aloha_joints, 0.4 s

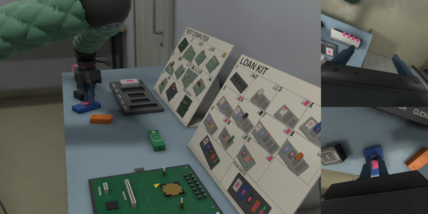R joints 113 34 -115 127 -82 69 69, 568 -44 34, 0 0 -100, 33 -94 0, 19. L joints 7 115 14 116 122 -96 29, 532 519 358, 0 0 -100, 0 100 0, 110. Torso joints 504. Camera 323 -1234 466, 38 85 -36, 91 -41 0
[0.126, 2.009, 0.236, 2.022, 2.122, -1.683, 0.509, 1.00, 1.964, 0.586, -2.015, 2.224, -1.439, 1.203, 1.201, 0.18, 0.504]

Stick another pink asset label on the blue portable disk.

[0.125, 2.010, 0.236, 2.021, 2.123, -1.682, 0.509, 1.00, 1.961, 0.585, -2.016, 2.223, -1.443, 1.202, 1.202, 0.31, 0.504]
